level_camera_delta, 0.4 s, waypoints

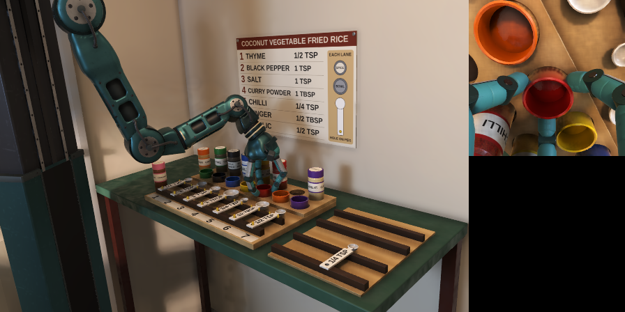R 53 432 1128, 0 100 -1, -95 1 30, 41, tips 0 -29 152, 25 15 152, -25 14 152. Base. Camera 479, -2 28 96, 100 7 0

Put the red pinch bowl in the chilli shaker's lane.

R500503500500500500502t500498500i501501500m499500500 B500500501
